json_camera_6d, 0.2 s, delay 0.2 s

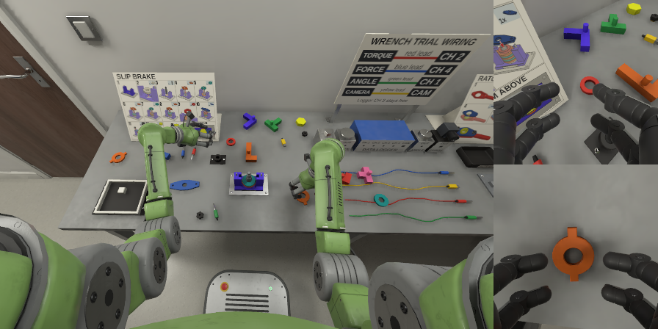R 228 106 782, 0 54 84, 98 -16 10, 50, tips 19 -33 133, 18 33 132, -18 33 132, -18 -33 132. L -165 -128 846, 53 -15 84, 74 56 -37, 33, tips 18 25 147, 18 -25 146, -18 -25 146, -18 25 146. Base. Head 2 57. Camera 758, 0 -55 -84
{"right": {"position": [0.228, 0.106, 0.782], "rotation": [-0.186, -0.824, 0.535, 0.982, -0.158, 0.099], "gripper": 0.050, "thumb": [0.019, -0.033, 0.133], "index": [0.018, 0.033, 0.132], "middle": [-0.018, 0.033, 0.132], "ring": [-0.018, -0.033, 0.132]}, "left": {"position": [-0.165, -0.128, 0.846], "rotation": [0.413, -0.814, -0.409, 0.742, 0.561, -0.367], "gripper": 0.033, "thumb": [0.018, 0.025, 0.147], "index": [0.018, -0.025, 0.146], "middle": [-0.018, -0.025, 0.146], "ring": [-0.018, 0.025, 0.146]}, "base": [0.000, 0.000, 0.000], "head": [0.035, 0.991]}

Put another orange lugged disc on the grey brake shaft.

{"right": {"position": [0.225, 0.115, 0.799], "rotation": [-0.190, -0.823, 0.535, 0.982, -0.161, 0.102], "gripper": 0.050, "thumb": [0.019, -0.033, 0.133], "index": [0.018, 0.033, 0.132], "middle": [-0.018, 0.033, 0.132], "ring": [-0.018, -0.033, 0.132]}, "left": {"position": [-0.165, -0.128, 0.846], "rotation": [0.413, -0.814, -0.409, 0.742, 0.561, -0.367], "gripper": 0.033, "thumb": [0.018, 0.025, 0.147], "index": [0.018, -0.025, 0.147], "middle": [-0.018, -0.025, 0.146], "ring": [-0.018, 0.026, 0.146]}, "base": [0.000, 0.000, 0.000], "head": [0.034, 0.991]}
